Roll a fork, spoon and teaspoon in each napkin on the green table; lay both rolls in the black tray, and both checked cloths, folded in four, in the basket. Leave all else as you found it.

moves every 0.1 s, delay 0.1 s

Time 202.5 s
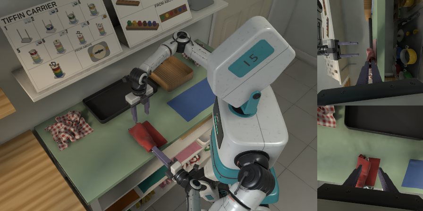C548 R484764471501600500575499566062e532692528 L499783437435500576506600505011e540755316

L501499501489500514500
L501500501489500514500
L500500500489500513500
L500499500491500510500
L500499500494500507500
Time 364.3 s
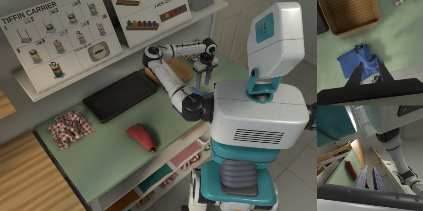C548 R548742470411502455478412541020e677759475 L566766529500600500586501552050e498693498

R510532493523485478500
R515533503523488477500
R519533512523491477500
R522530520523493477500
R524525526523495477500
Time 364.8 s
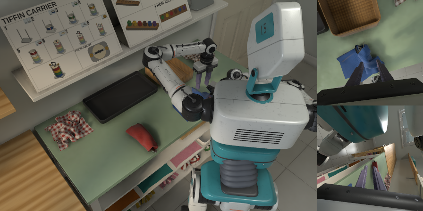C548 R554760468437557447437423493020e670735492 L566767529500600500586501552050e498693498

R525519531522497478500
R526514535520498480500
R526508536519500481500
R524503535518501483500
R522499533517501485500
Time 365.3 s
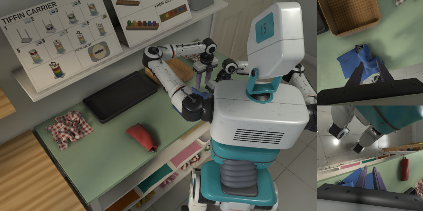C548 R568769485470592475414463465020e663712498 L566767529500600500586501552050e498693498

R520497529515502487500
R517495525512502490500
R513494521509502492500
R510495516507501494500
R506497509505501496500
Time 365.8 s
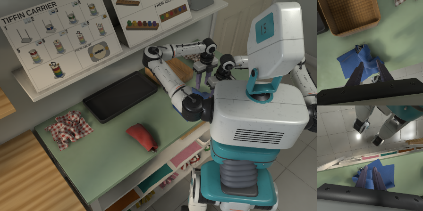C548 R579767500492600500408493463020e659699498 L566766529500600500586501552050e498693498

R503498504
hold
hold
hold
B500500504
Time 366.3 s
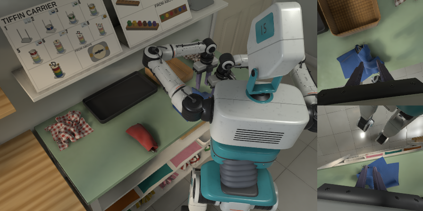C548 R580766503495600505407498463020e659697498 L566767529500600500586500552050e498693498

B500500517
B500500534
R498500499 L499500499 B500500549
L498500499 B500500559
B500500563
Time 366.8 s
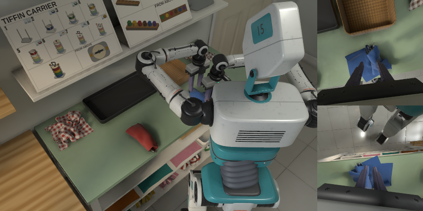C548 R570766500495600504412497453020e650697503 L553767524500600500579501561050e491693489

R500500500501499500500 B500500561
B500500552
R500500500500500500500 B500500539
L501500501 B500500522
hold
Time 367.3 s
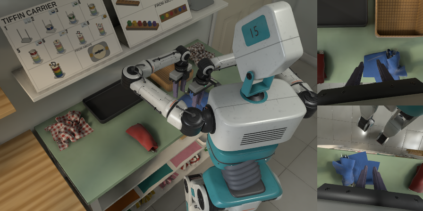C548 R554766493494600504423498436020e631697512 L532766513500600500566500575050e477693464

R501500501 L502500501
L501500500
hold
hold
R498503499 L500503499
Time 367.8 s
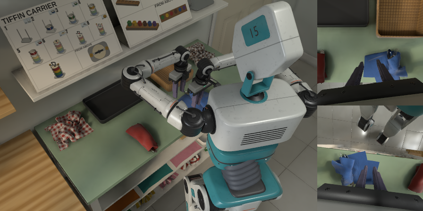C548 R554766493494600504423498436020e630697513 L533766513500600500566500575050e477693463

R496507498501499499507 L499507498500501499497
R492513496501498498500 L498514497500502498500
R489518495501497498512 L498519496500502497500
R488521494501496497500 L498522495500503497500
R488521494502496497507 L497522495500503497496
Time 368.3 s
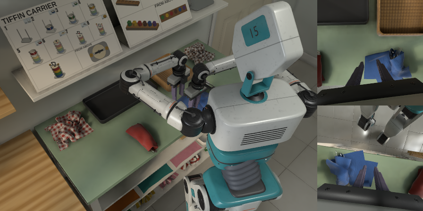C548 R550773491497600505426501433032e625699511 L532773512503600499568498574047e476696462

R489520495502497498500 L497521496500502497500
R491519496501498499500 L499519497500501498500
R495517498 L500516499500501499500
R498515499500499500500 L500513499
R499513499 L500511500
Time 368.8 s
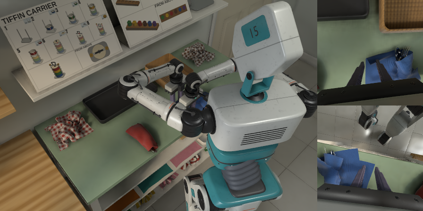C548 R545784489500600507429505430036e616704507 L531784510507600499570496571044e473702460

R500511499 L500510500
R500508500 L500507500e501500501
R500505500 L500504501e500498500
L500502500
hold
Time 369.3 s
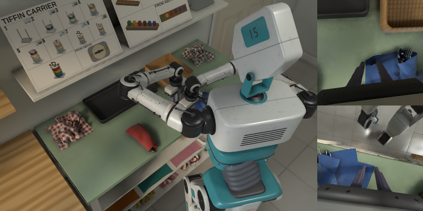C548 R545788489500600506429504430036e616708507 L531788510507600499570496571044e474703460

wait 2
R500501500 L500501500
R500502500
R500502500 L500502500
R500502500 L500502500
hold
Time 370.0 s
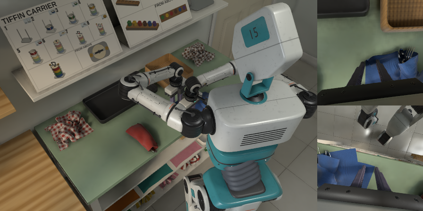C548 R545789489500600506429504430036e616708507 L531789510507600499570496571044e474704460

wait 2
R500502500 L500502500
L500503500
L500503500
L500504500
R500503500
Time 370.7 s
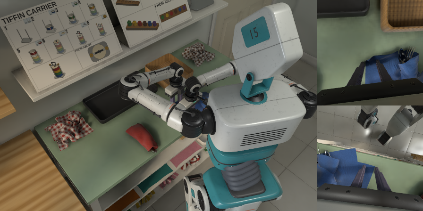C548 R545789489500600506429504430035e616708507 L531789510506600499570496571044e474704461

L500503500
hold
hold
R500503501501500499497 L500503501500500499496
R501503501 L501503501
R501503502501500499494 L502503502501500499492
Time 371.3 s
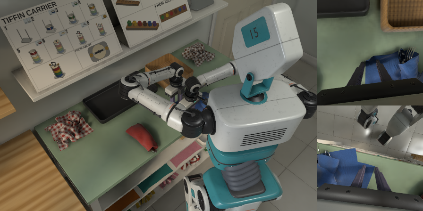C548 R545789489500600507429505430035e616708507 L531789510506600499570497571045e474704461

R502502502
R503502503501500499497 L503503503501500498493
R503503504 L504502504
R503503504501500499497 L504502504501500498496
R504503504 L504502503
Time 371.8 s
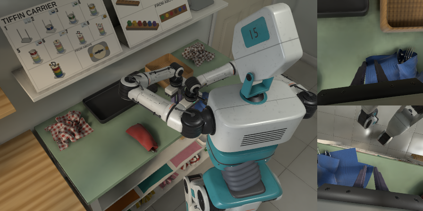C548 R545789489500600507429505430025e616708507 L532789511507600499570496572028e474704461

R504503505501500499495 L504502503501500499495
R505503505 L504503504
R505503505501500499497 L503503503501501498496
R504503504 L504502503
R504503504502500498496 L504503503501500499494
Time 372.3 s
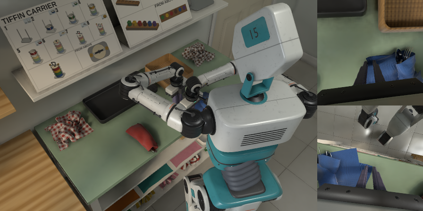C548 R546789489499600506429504430018e617708507 L532789512508600500570494571020e474704461

R504503505 L504503504501500499500
R504503505501500498496 L503502503501500499495
L503503503
R500500500500500500500 L500501501500500500500
R499500500 L499500500
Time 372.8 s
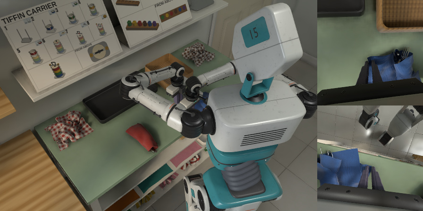C548 R547789490501600507429506429011e617708507 L534789513508600501569493572012e475704462

hold
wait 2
R500501500500500500496 L500501500500500500496
L500502500
R500502500
R500503500500500500504 L500502500500500500504
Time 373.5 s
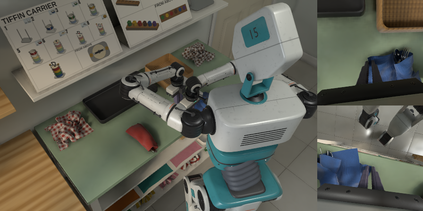C548 R547789490500600507429505429011e617708507 L534789513508600501569493572011e475704462

L500503500
hold
R501503501500500500490 L499504500499500500490
hold
hold
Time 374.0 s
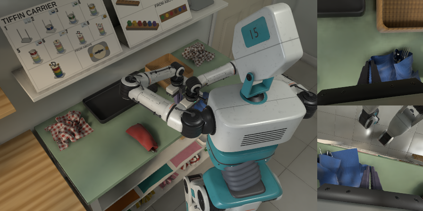C548 R546789490500600507429505429006e617708507 L534788512509600501569493572007e475704462

R501502501 L499503500
hold
R500503501
L498504499
hold
R500502501
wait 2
R500501501499500500510
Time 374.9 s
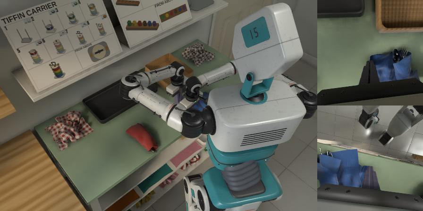C548 R546789490500600507429505429000e617708507 L534788513509600501569493572002e475704462

R500499501498500500514
R500496501498501501500
R501493502498501501531
R502491504
R504491505500500500516
